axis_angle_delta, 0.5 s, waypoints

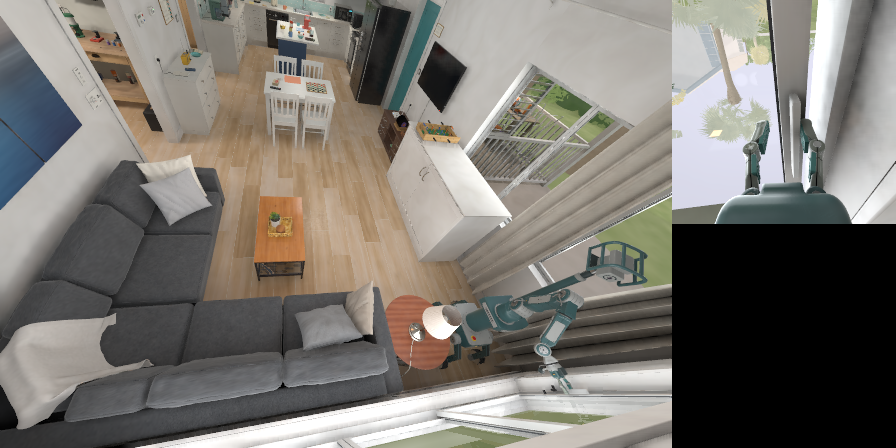R 506 -232 1195, 99 11 0, -11 99 0, 33. Base. Camera 350 -1747 2464, -58 21 -78, 11 98 18

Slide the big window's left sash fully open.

position: -0.1 -13.2 0.0; rotation: 0.02 0.00 -1.00 7.9; gripper: 3.0
base: 0.0 -0.1 0.0
